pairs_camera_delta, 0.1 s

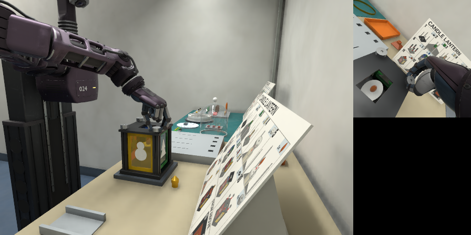R -57 27 628, 3 97 24, 99 1 -16, 15, tips 8 25 103, 21 51 105, 5 55 105, -9 36 47, -19 36 43. Base. Camera 287, 2 -98 -20

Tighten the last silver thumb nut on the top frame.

position x=-1 y=+1 z=-1 rotation rx=+0.0 ry=+0.3 rz=+0.2 grip=-15 thumb thumb_x=+16 thumb_y=+26 thumb_z=-10 index index_x=-3 index_y=-14 index_z=-5 middle middle_x=-1 middle_y=-14 middle_z=-6 ring ring_x=+0 ring_y=-1 ring_z=+1 little little_x=+0 little_y=+0 little_z=+0 | base forward=+0 left=+0 turn_left=+0.0
